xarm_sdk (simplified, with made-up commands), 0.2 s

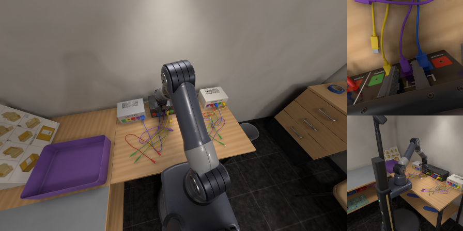R 582 105 66, 14 0 -99, 1 100 0, 29. Base. Head -12 53. Camera 15 139 770, 59 -12 -80, -20 -98 0
arm.set_servo_cartesian([581.8, 104.7, 65.6, -179.8, 8.1, 179.7])
arm.set_gripper_position(224)
base.move(0.0, 0.0, 0.0)
head.move(-11.6, 52.7)

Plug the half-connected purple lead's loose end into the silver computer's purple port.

arm.set_servo_cartesian([567.2, 102.9, 82.2, -179.8, 7.3, 166.5])
arm.set_gripper_position(384)
